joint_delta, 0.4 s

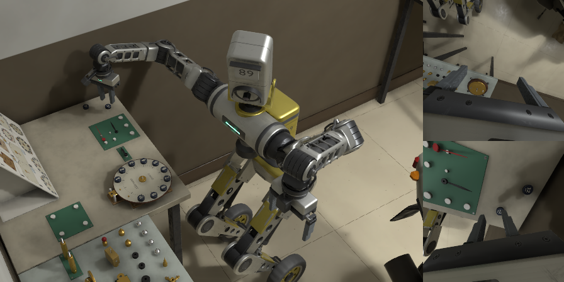R joints 130 98 -108 101 -91 112 -21, 303 -524 64, 0 1 -100, 41 -91 -1, 35. L joints 0 143 4 67 140 -111 -11, 325 466 334, 0 0 -100, 0 100 0, 110. Torso joints 232. Base. Camera 1021 1009 1469, -45 -55 -70, -78 62 1

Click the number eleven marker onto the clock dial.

R502528460485462465504500 L502499499505499503502500 T502 B500500500
